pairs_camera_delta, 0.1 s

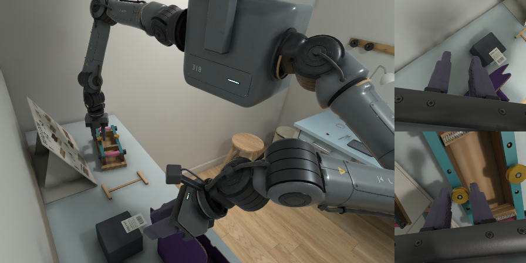R -470 29 1167, -10 85 52, 97 -3 25, 31. L -82 184 484, -76 48 44, 18 -50 85, 30. Base. Camera 765, 10 -85 -52

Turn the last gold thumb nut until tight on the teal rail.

R: position x=+0 y=+0 z=-1 rotation rx=+2.8 ry=-22.5 rz=-13.7 | L: position x=+0 y=+0 z=+1 rotation rx=+0.1 ry=+0.0 rz=+0.0
